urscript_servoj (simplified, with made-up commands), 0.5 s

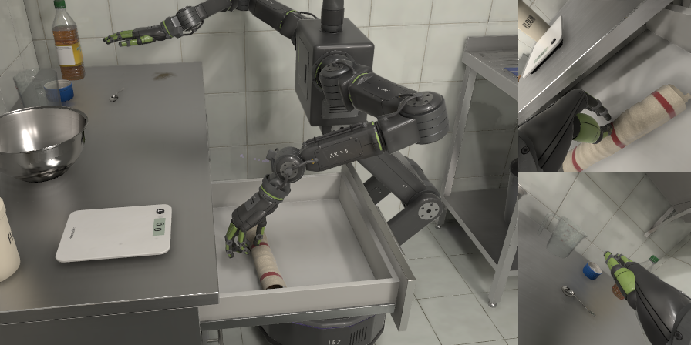R joints 115 50 -111 106 -137 55 -103, 616 -220 1032, 47 -2 -89, 89 -1 47, 29, tips 56 104 74, 27 143 97, 4 153 102, -18 145 97, -40 123 85. L joints 70 113 -91 120 76 -41 18, 299 500 816, -12 0 -99, -99 -9 12, 15, tips 15 -40 124, 21 -59 125, 4 -80 125, -12 -103 121, -28 -67 109. Torso joints 333. Base. Camera 379 1450 1572, -9 -86 -51, -99 10 -1
right: servoj([2.0146, 0.8803, -1.9356, 1.8558, -2.3996, 0.9561, -1.7963])
right: rq_move(177)
right: set_thumb([0.056, 0.104, 0.074])
right: set_index([0.027, 0.143, 0.097])
right: set_middle([0.004, 0.153, 0.102])
right: set_ring([-0.018, 0.145, 0.097])
right: set_little([-0.040, 0.123, 0.085])
left: servoj([1.2277, 1.9651, -1.5860, 2.0872, 1.3325, -0.7107, 0.3227])
left: rq_move(215)
left: set_thumb([0.015, -0.040, 0.124])
left: set_index([0.021, -0.059, 0.125])
left: set_middle([0.004, -0.080, 0.125])
left: set_ring([-0.012, -0.103, 0.121])
left: set_little([-0.028, -0.067, 0.109])
set_torso([0.333])
set_base([0.000, 0.000, 0.0000])

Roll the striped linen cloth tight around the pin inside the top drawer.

left: servoj([1.2263, 1.9472, -1.5834, 2.0724, 1.3310, -0.7118, 0.3266])
left: rq_move(217)
left: set_thumb([0.015, -0.042, 0.123])
left: set_index([0.021, -0.059, 0.126])
left: set_middle([0.004, -0.081, 0.125])
left: set_ring([-0.012, -0.103, 0.122])
left: set_little([-0.028, -0.066, 0.109])
set_base([0.000, 0.000, -0.0002])
